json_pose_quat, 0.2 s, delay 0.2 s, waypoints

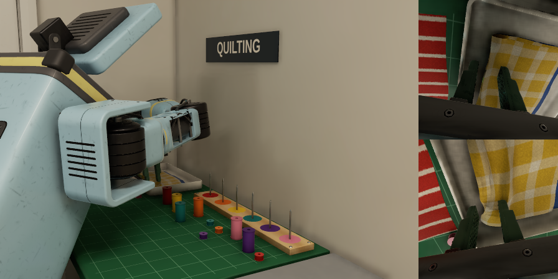R 589 43 39, 10 -7 -99, 84 -53 12, 28. L 678 181 39, 9 -6 -99, 83 -54 11, 28. Base. Camera -563 -810 418, 86 48 -17, 49 -87 0
{"right": {"position": [0.589, 0.043, 0.039], "rotation": [0.053, 0.874, 0.482, 0.027], "gripper": 0.028}, "left": {"position": [0.678, 0.181, 0.039], "rotation": [0.049, 0.878, 0.475, 0.026], "gripper": 0.028}, "base": [0.000, 0.000, 0.000]}

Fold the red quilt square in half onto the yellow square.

{"right": {"position": [0.587, 0.042, 0.058]}, "left": {"position": [0.676, 0.179, 0.059], "rotation": [0.056, 0.877, 0.476, 0.030]}}
